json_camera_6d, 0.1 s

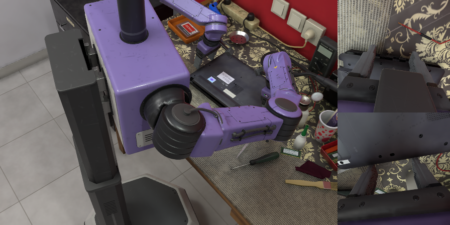R 381 -3 1354, 13 73 67, 75 -51 42, 70. L 145 -212 1528, -13 51 85, 75 -51 42, 70. Base. Camera 1096, -1 -63 -78
{"right": {"position": [0.381, -0.003, 1.354], "rotation": [-0.648, -0.453, 0.613, 0.752, -0.513, 0.415], "gripper": 0.070}, "left": {"position": [0.145, -0.212, 1.528], "rotation": [-0.648, -0.694, 0.315, 0.751, -0.511, 0.418], "gripper": 0.070}, "base": [0.000, 0.000, 0.000]}

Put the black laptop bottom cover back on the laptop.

{"right": {"position": [0.379, -0.003, 1.360], "rotation": [-0.650, -0.460, 0.606, 0.751, -0.514, 0.415], "gripper": 0.069}, "left": {"position": [0.150, -0.206, 1.529], "rotation": [-0.649, -0.685, 0.330, 0.752, -0.513, 0.414], "gripper": 0.070}, "base": [0.000, 0.000, 0.000]}
